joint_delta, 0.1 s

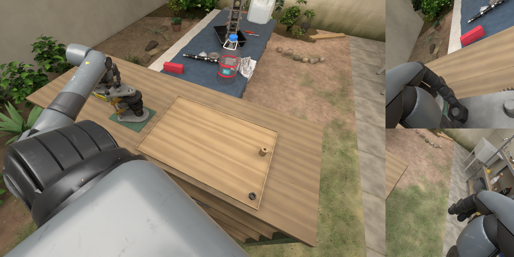R joints 4 135 -28 134 69 -17 63, 486 -381 331, 0 0 -100, 100 0 0, 96, tips 17 -13 122, 29 106 123, 6 107 125, -18 107 121. L joints -24 51 38 90 47 -62 13, 324 758 208, 0 0 -100, -74 -67 0, 10, tips 16 -26 123, 25 -63 125, 6 -44 69, -13 -40 61. Torso joints 816. Base. Head 43 54. Camera 103 49 721, 43 40 -81, 68 -73 0

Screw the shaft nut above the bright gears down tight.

R501500500501499499502500t500500500 L513560524396750488139490t502485496i499514495m500500497r500499497 B500500500
